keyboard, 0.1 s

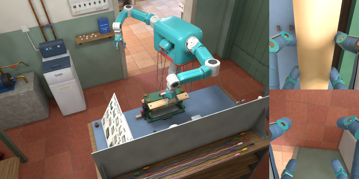R -231 1032 1771, 0 100 -1, -94 0 34, 86, tips 0 -50 123, 50 0 123, 0 50 123, -50 0 123. L 158 1045 1004, -6 98 16, -90 -12 42, 68, tips 0 43 123, 37 0 122, 0 -38 122, -41 0 123. Base. Camera 1292, -6 67 74, 100 8 0

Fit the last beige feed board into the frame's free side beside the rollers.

R> d1 L> d1 f7 w1 x15 index 1 0 0 B 3 0 0.5
